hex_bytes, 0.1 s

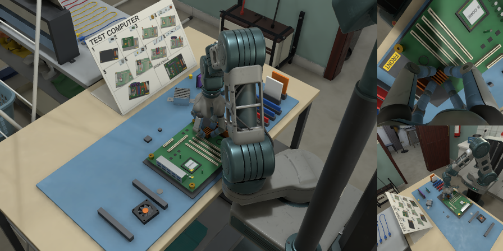R 71 1015 968, -3 100 -5, -75 1 66, 32, tips 0 -25 156, 26 0 157, 0 26 157, -26 0 157. Base. Camera 1070, 0 72 70, 100 -1 0

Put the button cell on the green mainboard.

8057FE7AB800800800C85800800800800800800800800800800800800800800800
